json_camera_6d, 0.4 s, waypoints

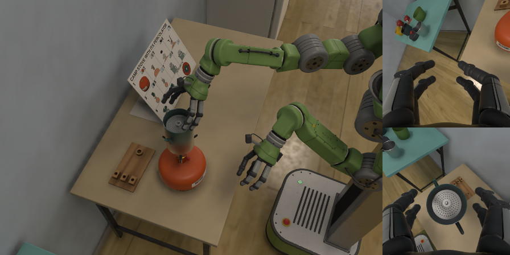R -44 -47 1188, -52 72 45, -53 -69 49, 113, tips 18 -64 147, 18 65 147, -18 65 147, -18 -65 147. L 179 169 1154, -53 80 28, -6 -36 93, 44, tips 19 30 146, 18 -30 147, -18 -30 147, -18 30 147. Base. Camera 1382, -3 -56 -83
{"right": {"position": [-0.044, -0.047, 1.188], "rotation": [-0.664, -0.013, -0.747, -0.534, -0.691, 0.487], "gripper": 0.113, "thumb": [0.018, -0.064, 0.147], "index": [0.018, 0.065, 0.147], "middle": [-0.018, 0.065, 0.147], "ring": [-0.018, -0.065, 0.147]}, "left": {"position": [0.179, 0.169, 1.154], "rotation": [-0.849, -0.473, -0.238, -0.060, -0.360, 0.931], "gripper": 0.044, "thumb": [0.019, 0.030, 0.146], "index": [0.018, -0.030, 0.147], "middle": [-0.018, -0.030, 0.147], "ring": [-0.018, 0.030, 0.147]}, "base": [0.000, 0.000, 0.000]}

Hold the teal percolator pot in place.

{"right": {"position": [-0.044, -0.048, 1.188], "rotation": [-0.660, -0.020, -0.751, -0.533, -0.692, 0.487], "gripper": 0.126, "thumb": [0.018, -0.071, 0.147], "index": [0.018, 0.072, 0.147], "middle": [-0.018, 0.071, 0.147], "ring": [-0.018, -0.072, 0.147]}, "left": {"position": [0.181, 0.169, 1.154], "rotation": [-0.851, -0.466, -0.242, -0.067, -0.360, 0.931], "gripper": 0.044, "thumb": [0.019, 0.030, 0.146], "index": [0.018, -0.030, 0.147], "middle": [-0.018, -0.029, 0.147], "ring": [-0.018, 0.029, 0.147]}, "base": [0.000, 0.000, 0.000]}
